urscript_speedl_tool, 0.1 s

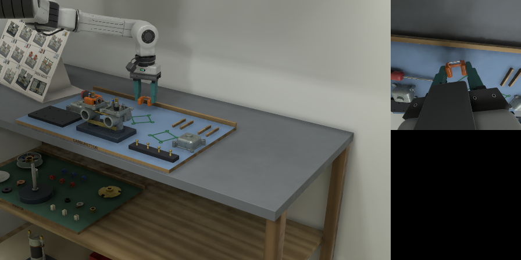R -156 649 1788, 0 100 0, 96 0 -29, 48. Base. Camera 705, 1 39 92, 100 -2 0

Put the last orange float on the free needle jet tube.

speedl(in_tool([-0.173, 0.027, -0.108, 0.00, 0.01, 1.34]), a=5)
rq_move(131)
set_base([0.000, 0.000, 0.00])
